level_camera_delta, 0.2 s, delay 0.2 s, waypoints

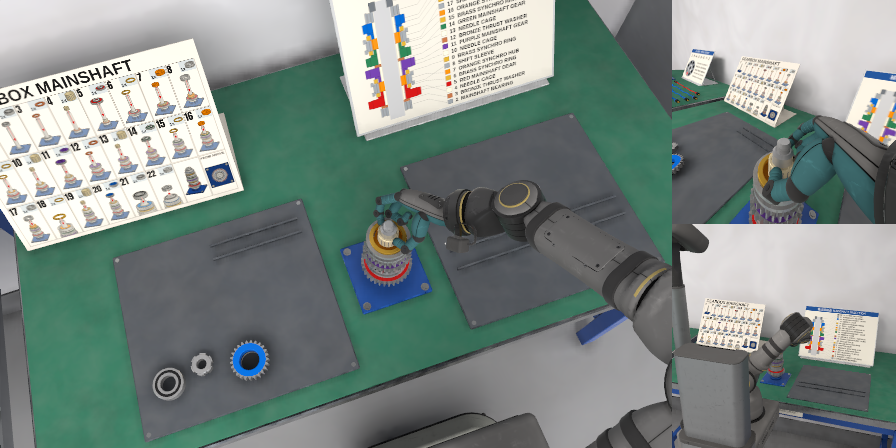R 36 819 357, -58 76 -30, -55 -8 83, 18, tips 14 18 91, 14 59 92, 5 38 53. Base. Camera 983, -5 91 42, 100 5 0

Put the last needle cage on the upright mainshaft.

R500500500499500499507t499495500i499507500m500499503
